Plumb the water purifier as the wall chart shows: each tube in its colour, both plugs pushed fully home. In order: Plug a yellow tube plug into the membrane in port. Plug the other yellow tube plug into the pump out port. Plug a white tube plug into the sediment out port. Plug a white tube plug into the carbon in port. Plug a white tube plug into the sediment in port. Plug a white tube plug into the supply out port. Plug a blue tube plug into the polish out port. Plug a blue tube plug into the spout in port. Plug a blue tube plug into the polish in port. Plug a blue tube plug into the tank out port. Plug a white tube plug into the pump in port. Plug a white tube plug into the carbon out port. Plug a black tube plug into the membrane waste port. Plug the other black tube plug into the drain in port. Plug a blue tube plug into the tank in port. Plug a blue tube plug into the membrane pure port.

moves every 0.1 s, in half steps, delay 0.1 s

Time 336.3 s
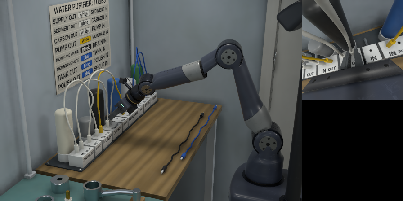C520 R455665644434570527538501593013e570590613

R503508500
R501512501
R501512501500500500500
hold
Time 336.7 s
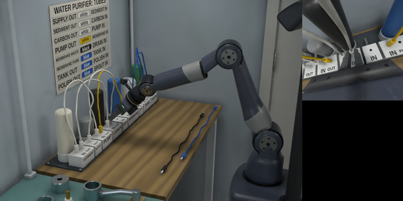C520 R455666643433570527538501593013e570590613

hold
hold
R500514500
R500522500
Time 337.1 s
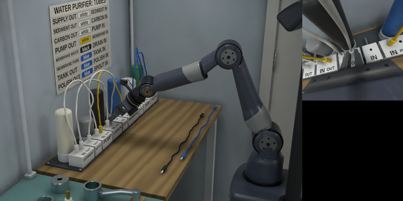C520 R455667643433570527538501593013e570590613

R499524501
R499530501
R499528501
hold
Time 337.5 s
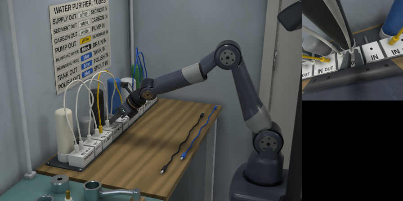C520 R455669644433569527538501593014e569590613

R500508500
R500498500
R500496500
hold
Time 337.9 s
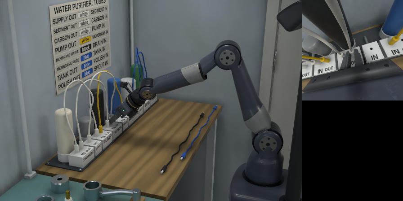C520 R455669644434570527538501593013e569590613

hold
R501494499500500500513
hold
R503498500
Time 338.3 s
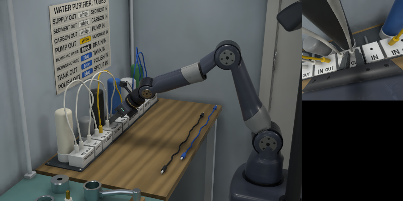C520 R455669643434570527538500592018e569590613

hold
hold
hold
R514492497
R530484493
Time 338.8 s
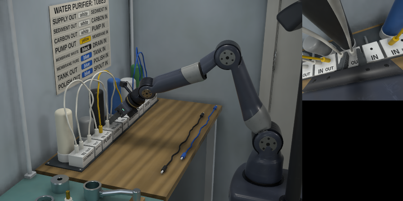C520 R455669643434570527538500592026e569590613

R559476492500498500500
R586474494501496496500
R606476508507488482500
R613486524513478468500
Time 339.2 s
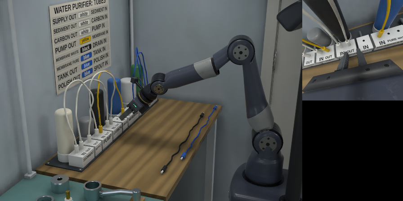C520 R470664642435572526535498593026e581585611

R616496538519468456500
R614502548522462448500
R610508555522460445500
R608510559520458444500
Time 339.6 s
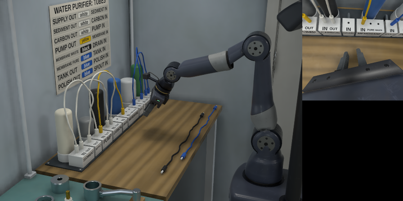C520 R494663651455586524507477597026e595582610

R608512562522458442500
R608512562523460444500
R607512561523460444500
R604510561523460444500
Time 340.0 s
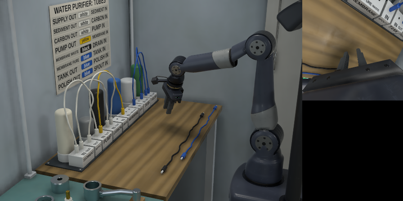C520 R518666664484594530465467588026e598581611

R605514562523458444500
R604518561523458444500
R598522555525460442500
R587524549525460445500
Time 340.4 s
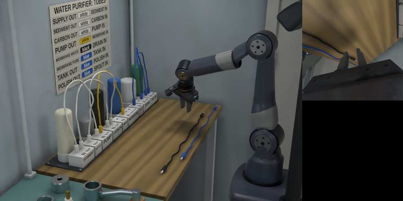C520 R540669677511589545429475565026e600581611

R569526539522462451500
R548524526517468458500
R530518516513478468500
R517514509509486480500
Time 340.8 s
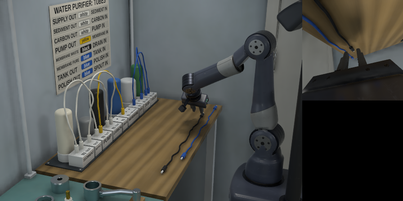C520 R553674684525574562409496542026e598581612

R510508504
R504504504503498497500
hold
hold
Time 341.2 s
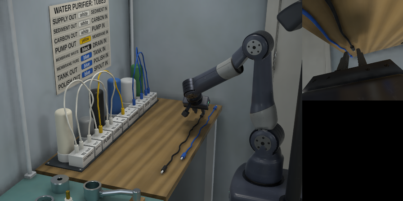C520 R555676685526571566407500538026e597581613

hold
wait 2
R511510520
R519520540
R518530541
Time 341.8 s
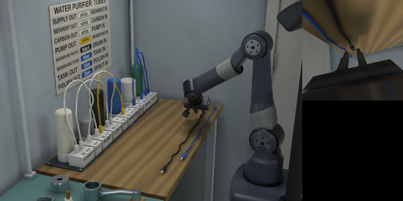C520 R555677687527570566407500538026e596582614

R514532531
R508524517
R504510507
R501502501
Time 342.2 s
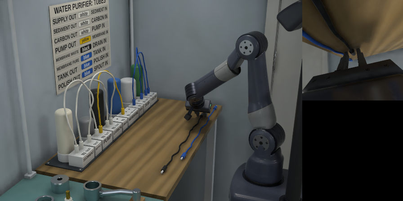C520 R558683694527571566407500538026e592583618

hold
R500500500500500500474
hold
hold
hold
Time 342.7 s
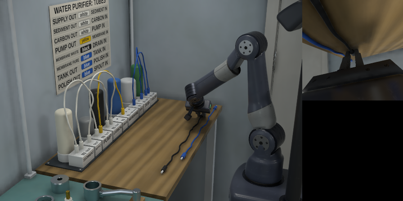C520 R558683694526571566407500538015e592583619

hold
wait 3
R500488500
R496472499
R480452497499502504500
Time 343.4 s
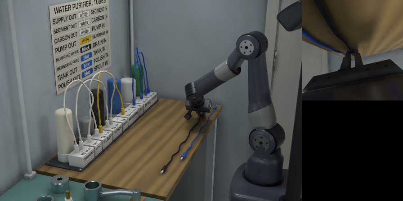C520 R558682694527571566407500538013e592583618

R460438494496508510500
R439440489490518524500
R422448486485528537500
R412460485481534546500
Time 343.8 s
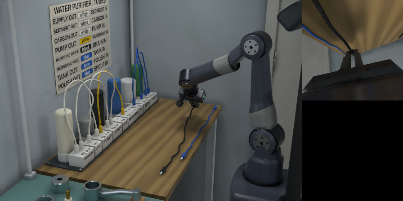C520 R548669692523577559412490547013e595582615

R407472485480538551500
R405478483478540552500
R401482482477540553500
R403484483478538552500
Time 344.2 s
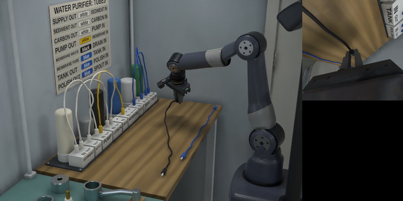C520 R527663688506591541438471573013e591583618

R401486485480538554500
R401488485480540554500
R400490489477540553500
R398496496477540553500
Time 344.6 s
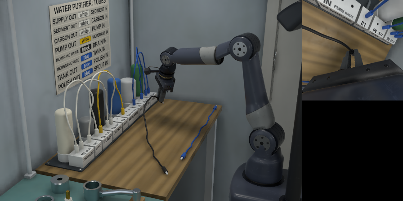C520 R505660684480594528475467591014e586585621

R400500500480540554500
R404504505480540554500
R414508512480540554500
R433510515481536549500
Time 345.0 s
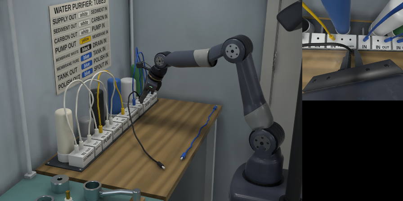C520 R483661684452585523514481597014e581588625

R452510514485530542500
R472508511490522530500
R484506507493514518500
R493502504497508508500
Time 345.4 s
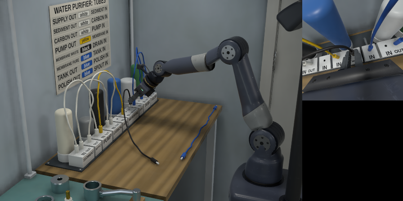C520 R473663687436572526536498593014e577589627

R497502503
hold
hold
hold
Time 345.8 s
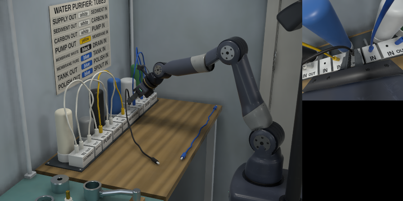C520 R472663687435571527538500592014e577590627

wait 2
R499504501500500503500
R497508503499500504500
R499510501
R501508499
R501508499
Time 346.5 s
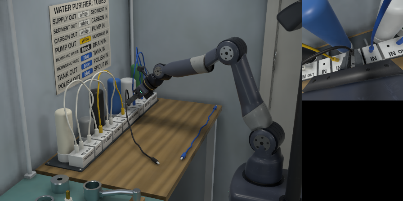C520 R472665688434570527538501592014e576590628

R503508500
R503508500
R500510500
R500508500
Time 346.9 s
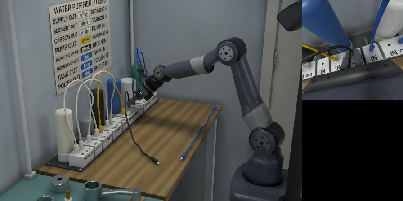C520 R472666687434570527538501592014e575591628

hold
hold
hold
R500510500
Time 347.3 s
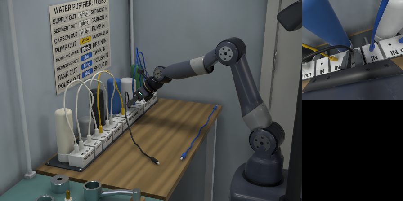C520 R472667687434570527538501592013e575591629

R500520500
R500526500
R499530501
R499530501
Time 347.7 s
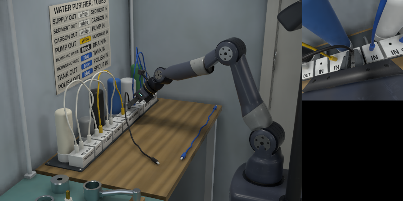C520 R472669687433569527538501592014e575591629

R500520500
R500510500
R501498499
R501496499
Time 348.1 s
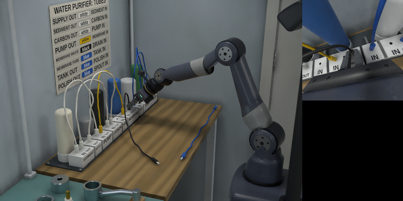C520 R472669687433569527538501592014e575591629

hold
hold
R501496499500500500512
hold
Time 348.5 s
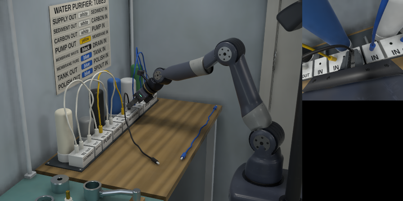C520 R472669688434570527538501592014e575591629

hold
hold
hold
hold
R514492494
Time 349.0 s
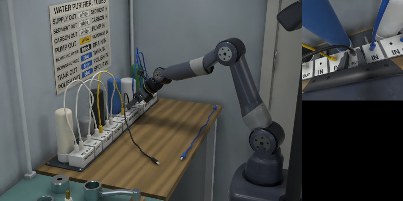C520 R472669687434570527538501592026e575591629

R528484483
R547476459499500499500
R560472433496500496500
R558476404486506486500
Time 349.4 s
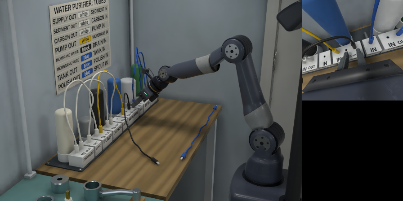C520 R479665681434571526539501592026e580588625

R548488386475510474500
R535498376465514461500
R524506373461518454500
R516510373460520450500
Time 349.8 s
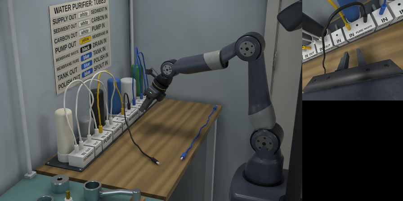C520 R489663656453587516547510587026e590583615

R513512370457520450500
R510514370457518450500
R510512370457518453500
R510514370455518451500
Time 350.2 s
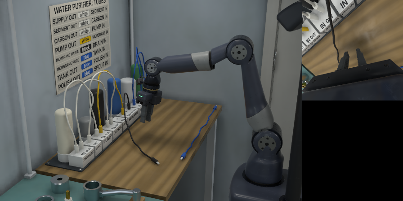C520 R491665632484599495562514577026e580586613

R510518373457518450500
R510522381458518451500
R510524393457520453500
R507526415461518457500
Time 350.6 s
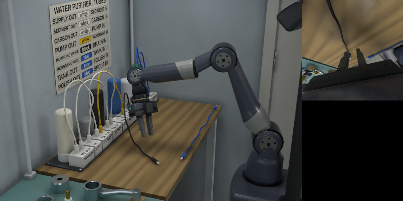C520 R494669605517592465577510563026e565592612

R506524441466514463500
R506518463475510474500
R504514479485508484500
R503508489492504491500
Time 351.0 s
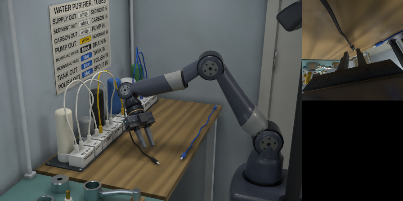C520 R495675590535573441585501552026e554600613

hold
hold
hold
R503500500
hold
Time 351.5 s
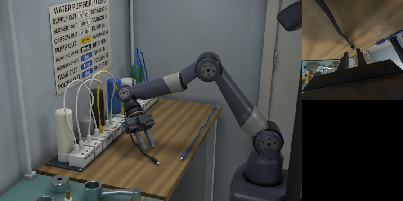C520 R495676589537570439586500552026e552602613

hold
hold
R511508483501498501500
R523520466501496501500
R524528465
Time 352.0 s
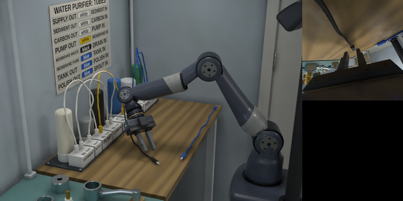C520 R496677588537571440585500552026e552601613

R519530473
R513522485
R506512494
hold
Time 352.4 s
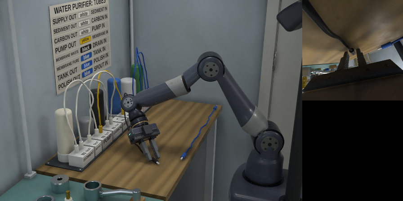C520 R500683581537571440585500553026e553600610

hold
R501498501500500500475
hold
hold
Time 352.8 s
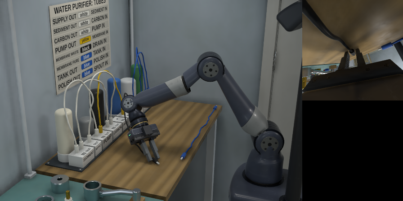C520 R500683581537571440585500553022e553601610

hold
hold
hold
R501482501
R500464508
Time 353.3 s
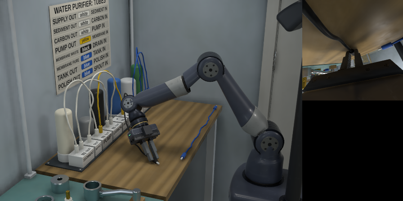C520 R500683581537571440585500553014e553601610

R493442532503498506500
R484428561508494511500
R475432589520490523500
R469448609532486536500
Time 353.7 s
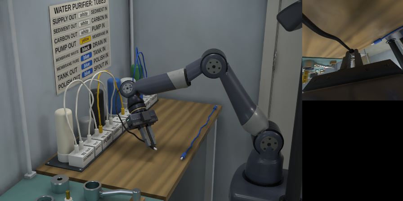C520 R497670591534576445583503556014e556598612

R465464618539482546500
R462474624545478551500
R460480625548478554500
R458480628548480554500
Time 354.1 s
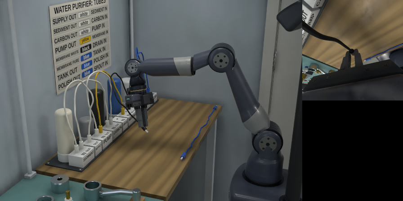C520 R490663613514594469574511567014e564593614

R452486625548480554500
R444492620548478554500
R434498607548478554500
R430504591546480553500
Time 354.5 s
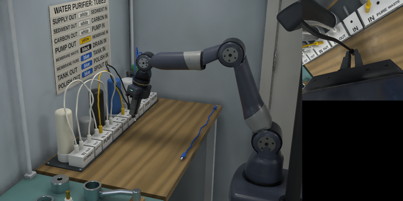C520 R477660643471596505554512583014e573589616

R436510569543482550500
R447510543536484543500
R463508522527488530500
R477506511517492520500
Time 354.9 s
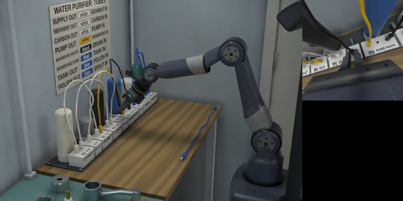C520 R463662656440576524540503591014e575588617

R490504504
R497502503
hold
hold
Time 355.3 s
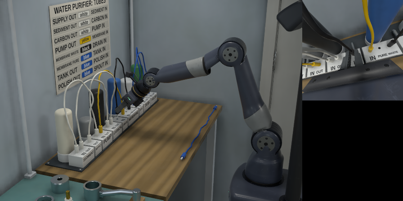C520 R461663658435571526538500593014e574589617

hold
R501500499501500501500
hold
R503498500500500500500
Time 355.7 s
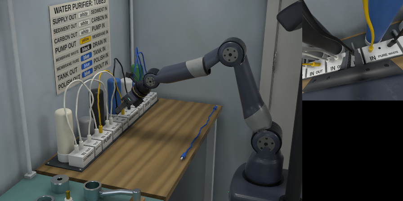C520 R461663657434570527538500593014e574589617

R501498501
hold
hold
R500502500501500501500
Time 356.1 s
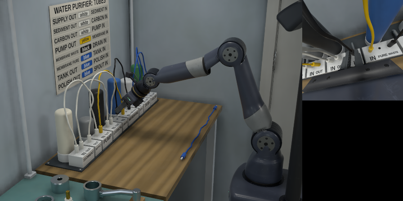C520 R461663658435571527538500593014e574589617

R500506500501500504500
R503508500
R501508501
R501508501
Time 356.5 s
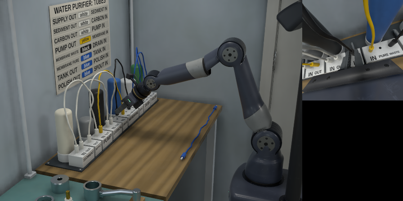C520 R461665658433569527538500593014e574589617

R503508500
R503508500
R501510501
R501508501
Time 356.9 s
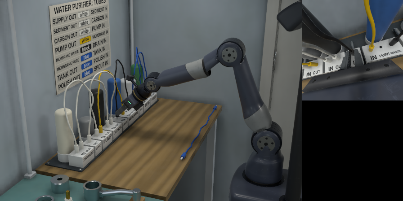C520 R461666657433569527538500593014e573589617

hold
hold
hold
hold
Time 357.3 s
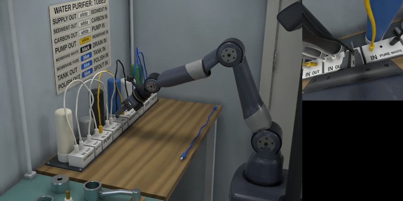C520 R461667657433569527538500593014e573589617

R500510500
R500518500
R499524501
R499530501
hold
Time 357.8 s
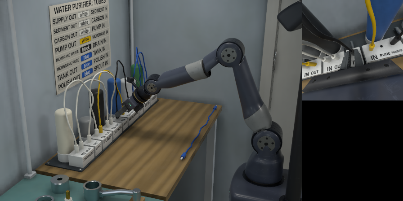C520 R461668657432568528538500593014e572589617

hold
R501508501
R503498500
R503494500
